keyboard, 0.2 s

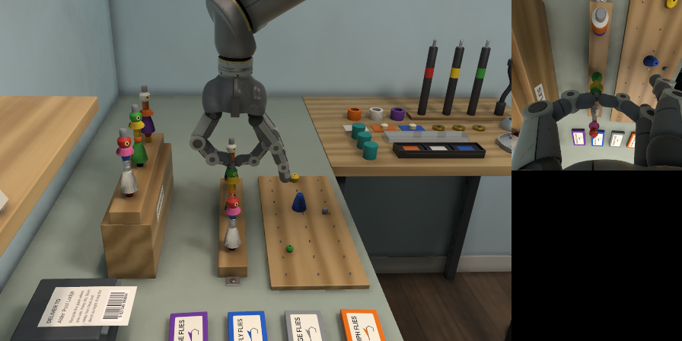R -33 413 828, -2 100 0, 100 2 6, 5, tips 0 -15 154, 30 97 175, 0 13 156, -30 96 175. Camera 538, 1 45 89, 100 -2 0

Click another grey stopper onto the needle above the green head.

> f2 w1 x5 index 0 -2 1
